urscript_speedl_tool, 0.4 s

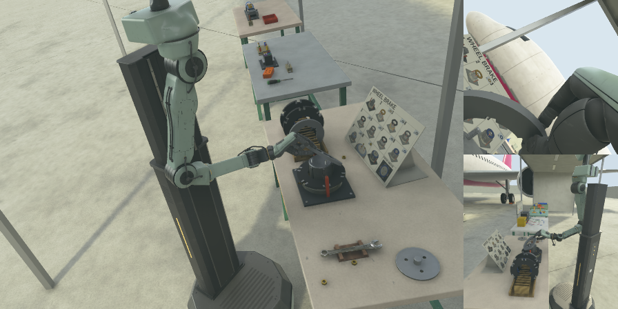R 170 939 1321, 87 46 -17, 49 -81 31, 0, tips 20 43 148, 22 67 150, 8 54 76, -14 52 67. Base. Camera 1156, -11 56 82, 98 19 0

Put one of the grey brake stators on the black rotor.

speedl(in_tool([-0.004, -0.069, -0.006, -0.29, 0.00, 0.22]), a=5)
rq_move(255)
set_thumb([0.000, 0.000, 0.000])
set_index([0.000, 0.000, 0.000])
set_middle([0.000, 0.000, 0.000])
set_ring([0.000, 0.000, 0.000])
set_base([0.000, 0.000, 0.000])
